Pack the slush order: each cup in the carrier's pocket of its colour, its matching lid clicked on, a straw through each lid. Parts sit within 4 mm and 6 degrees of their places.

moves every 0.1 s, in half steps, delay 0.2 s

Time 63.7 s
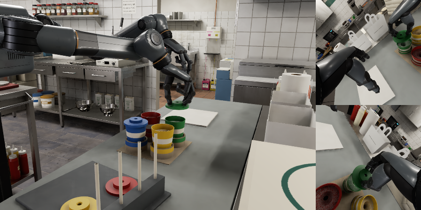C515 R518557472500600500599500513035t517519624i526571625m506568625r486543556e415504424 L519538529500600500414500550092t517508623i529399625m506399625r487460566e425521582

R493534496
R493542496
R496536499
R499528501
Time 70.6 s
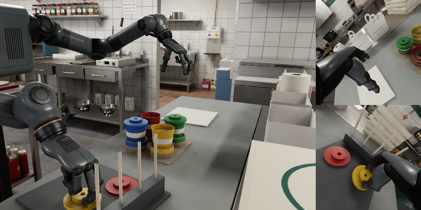C515 R461584379500600500587500451035t517518624i526571625m506567624r487540559e357510357 L519538529500600500414500550092t517508623i529399625m506399625r487460566e425521582

R560464589500486500500
R559468590500486500500
R558468592500486500500r500501499
R557468589500486500500
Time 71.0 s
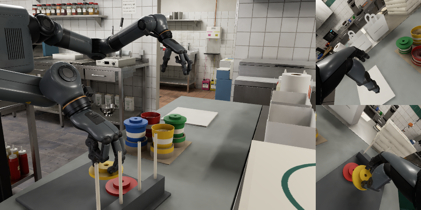C515 R471576394500600500591500459035t517518624i526571625m506567624r487541557e369509360 L519538529500600500413500550092t517508623i529399625m506399625r487460566e425522582

R557468589500486500500e571496544
R557470589500486500500e569490548
R557470589501486499500e565492553
R557470589501484499500
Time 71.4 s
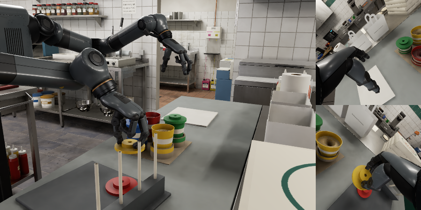C515 R485569416500600500596500471035t517518624i526571625m506567624r486542557e384510369 L519538529500600500413500550092t517508623i529399625m506399625r487460566e425522582

R557468589501484499500t501515498i499492498r500501500
R556468587500486500500t501514498
R551470581499488499500t501515497i499491498
R544474568500490497500t501517497m500493498e537486557
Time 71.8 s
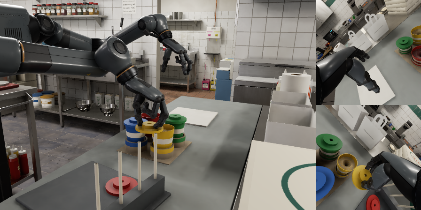C515 R497562435499600500598501482034t517518624i526570625m506567624r486543556e398509382 L519538529500600500413500550092t517508623i529399625m506399625r487460566e425521582

R531482549501492499500t501518497i499490498m500492498e528484544
R520488531501494499500t502518497
R509494514t502515497i499491498m500494498
Rt502512498i499493498m500495498
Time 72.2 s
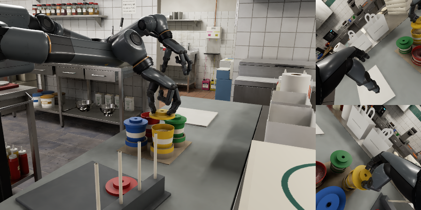C515 R505558448500600500599500488034t516518624i526570625m506567625r486543556e407506395 L519538529500600500413500550092t517508623i529399625m506399625r487460566e425521582

hold
Rt501513498
R500502500
R499510499
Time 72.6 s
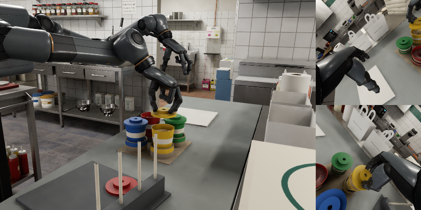C515 R506557450500600500599500489035t517518624i526570625m506567625r486543557e408506397 L519538529500600500414500550092t517508623i529399625m506399625r487460566e425521582

R497520497
R497532497
R497540497
R497538500
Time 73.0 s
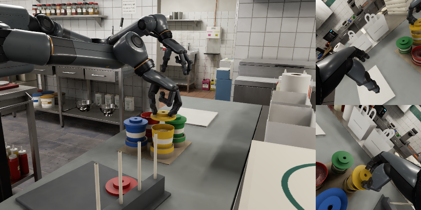C515 R506560449500600500599500489035t517518624i526570625m506567625r486543557e408507397 L519538529500600500414500550092t517508623i529399625m506399625r487460566e425521582

R500526500
R500522500
R499522499
R497522500
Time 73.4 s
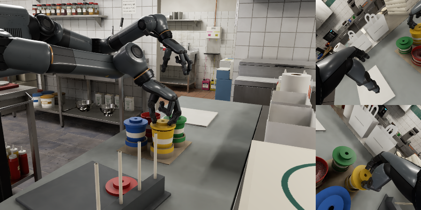C515 R506567449500600500599500489035t517518624i526570624m506567625r486543557e407511397 L519538529500600500413500550092t517508623i529399625m506399625r487460566e425521582

R499522499
R500532500t501515498i499492499
R500538500t501516497i499491498m500494498
R499538499t502518497m500492497
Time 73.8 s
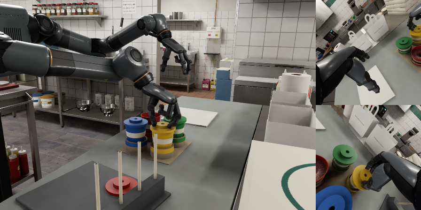C515 R506569449501600501599499489035t517518623i526570624m506567624r486543557e407512398 L518538529500600500414500550092t517508623i529399625m506399625r487460566e425521582

hold
hold
hold
R499520499t502514498i499493499m500494498
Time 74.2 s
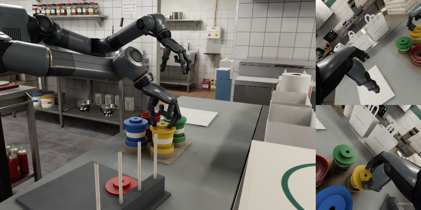C515 R506569449501600501599499489034t516518623i526570624m506567624r486543557e407513398 L518538529500600500414500550092t517508623i529399625m506399625r487460566e425521582

R500502497t501505500i500498500m500498500
R501498499t500499500i500501500m500501500e501490496
R499492499t500498500
R497480497t500498500i500502500m500502500
R494468492t500498500i500502500m500502500
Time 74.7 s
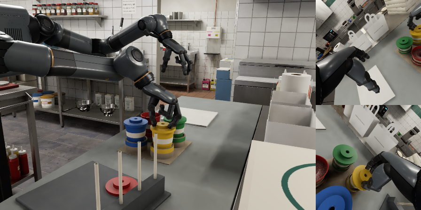C515 R506569449500600501599500489036t516517624i526571625m506567625r486543557e407512398 L519538529500600500413500550092t517508623i529399625m506399625r487460566e425522582

R483472468500496500500t500495500i501506500m500507500r500499502
R468486442499490501500t500492500i501511500m500515500r500499505
R459508420500486500500t500495500m500513500r500499505
R451526408500486500500t501498500r500499505e440502420
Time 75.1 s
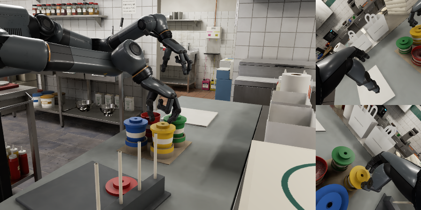C515 R504564447500600500600500491043t516514623i526574625m506571625r486543557e406509394 L519538530500600500413500550092t517508623i529399625m506399625r487460566e425521582

R448536402500486500500r500499505e438500426
R448538405501484501500r500499504e434500433
R449538407501484501500r500499503e434498441
R449536409500486500500
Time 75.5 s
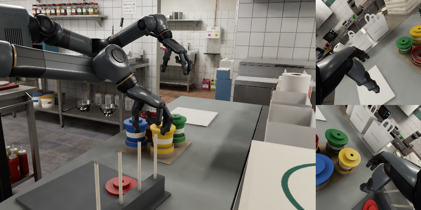C515 R495568428501600500600499501058t517509623i527583624m506584625r487541564e394509377 L519538529500600500414500550092t517508623i529399625m506399625r487460566e425522582

R454534416500488500500
R459530426499488501500
R473520446499492501500
R482514466501494501500
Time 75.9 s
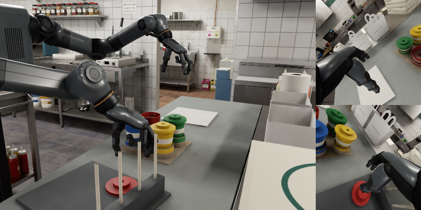C515 R485575410501600500599499511058t517509623i527583624m506584625r487540566e379509366 L519538529500600500414500550092t517508623i529399625m506399625r487460566e425521582

R492506485
R498502496
hold
hold
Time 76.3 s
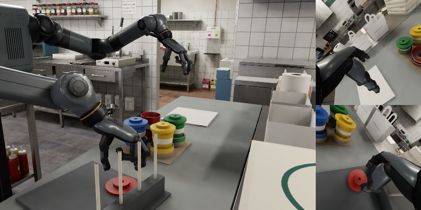C515 R480579399500600500599500517058t517509623i527583624m506584625r487540566e374508362 L519538529500600500414500550092t517508623i529399625m506399625r487460566e425521582

R499514501t500503500i500497500m500497500
R500528500t500506500i499495500m500495500
R500542500m500495500
R500546500t500505500i500495500m500495500
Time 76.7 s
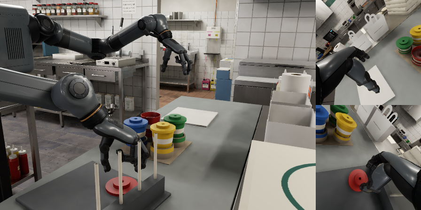C515 R480580400500600500599500517057t517510623i527583624m506584625r487540566e374509363 L519538529500600500413500550092t517508623i529399625m506399625r487460566e425521582

R497540500t500504500i500495500m500495500
R499528499t500504500i500495500m500495500
R500514500t500504500i500495500m500495500
Rt500504500i500495500m500495500
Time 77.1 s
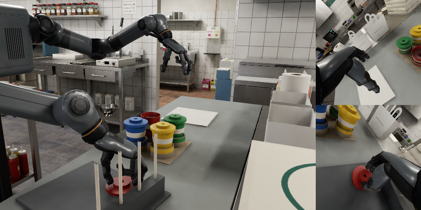C515 R480590400500600500599500517043t517516624i526576625m506576625r487540566e375514364 L519538529500600500413500550092t517508623i529399625m506399625r487460566e425521582

Rt500499500i500501500m500495500
Ri500501500m500495500
Rt500503500i500498500m500499500
Rt501511499i500494499m500498499r500500498
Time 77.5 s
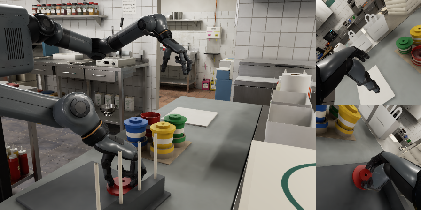C515 R480591400500600500599500517039t517517624i526574625m506571625r487540566e375515365 L519538529500600500413500550092t517508623i529399625m506399625r487460566e425521582

Rt501518497i499491499m500495498r500500497
Rt501519496m500493497
R500502500t501519496i499490498m500492497r500500497
R500490500r500500497e500490497
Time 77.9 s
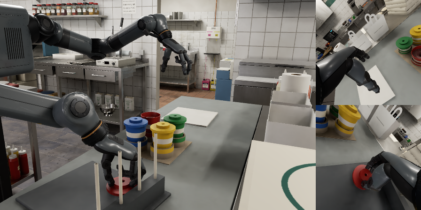C515 R480591400500600500599500517036t517519623i526573625m506570624r487540564e375515365 L519538529500600500413500550092t517508623i529399625m506399625r487460566e425521582

R500474500e500480494
R502448507t502512498i499493499m500494499r500500497e500466492
R504430517500496500500e501466493
R508420536500494500500r500501497e510464498
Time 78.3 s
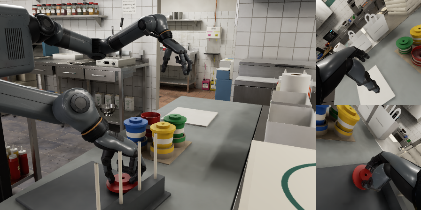C515 R480588400500600500599500517035t516519623i526572625m506570624r487540561e375513364 L519538529500600500414500550092t517508623i529399625m506399625r487460566e425521582

R510418555500494500500
R515426573499494501500
R519440587r500501499
R520454595500496500500
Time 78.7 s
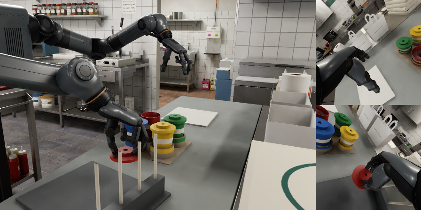C515 R481570409500600500598500521036t517519623i526573625m506570625r487541558e377505363 L519538529500600500413500550092t517508623i529399625m506399625r487460566e425521582

R518464600500494500500e552496535
R520472601500494500500e556492542
R521478602500494500500
R521484602500494500500
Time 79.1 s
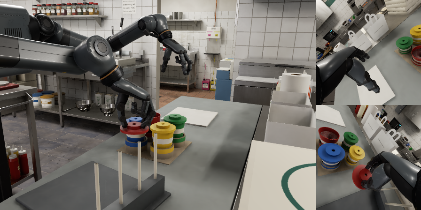C515 R485561427500600500597500524036t517519623i526573625m506570625r487542557e386503369 L519538529500600500413500550092t517508623i529399625m506399625r487460566e425521582

R522484605501494499500
R522484605501494499500
R520484604500494500500e549494568
R519484602500494500500e545488570
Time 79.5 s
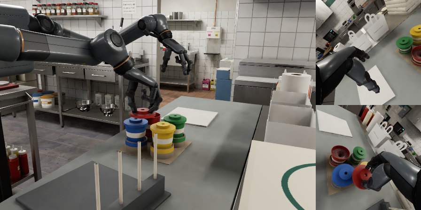C515 R490557452500600500596500529036t517519623i526573625m506570625r487542557e398503381 L519538529500600500413500550092t517508623i529399625m506399625r487460566e425521582

R520486601501494499500
R519492592501496499500
R516502576500496497500t500513498i499492498m500494498r500501499
R509512551
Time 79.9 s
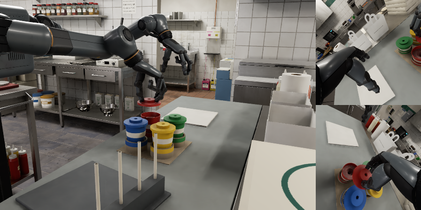C515 R494554474499600500594501533036t517519623i526573625m506570625r487542557e409502397 L519538529500600500413500550092t517508623i529399625m506399625r487460566e425522582

R504520525500498500500t500514498
R502514507t501513498m500495498
hold
R500500500
